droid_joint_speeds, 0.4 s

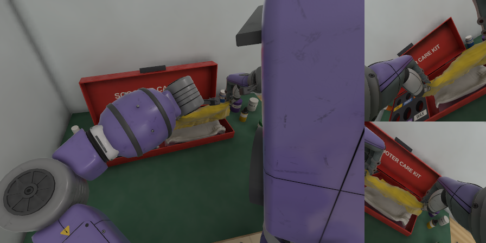R joints 150 67 -77 137 -108 102 -100, 466 -241 179, 19 -6 -98, 93 -30 20, 0, tips 13 41 125, 22 49 125, 3 50 126, -13 47 121. L joints 144 22 -84 109 64 -77 69, 545 -71 153, 19 -8 -98, -91 37 -20, 0, tips 15 -34 122, 21 -45 124, 4 -43 123, -13 -47 122. Torso joints 244. Base. Camera 163 197 550, 58 -45 -68, -61 -79 0

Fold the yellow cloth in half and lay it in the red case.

[-0.12, 0.04, -0.05, 0.08, -0.10, -0.05, 0.05, 1.00, 0.000, 0.000, 0.000, 0.000, 0.000, 0.000, 0.000, 0.000, 0.000, 0.000, 0.000, 0.000, -0.08, 0.02, -0.04, 0.08, -0.07, 0.01, 0.06, 1.00, 0.000, 0.000, 0.000, 0.000, 0.000, 0.000, 0.000, 0.000, 0.000, 0.000, 0.000, 0.000, 0.000, 0.000, 0.000, 0.000]
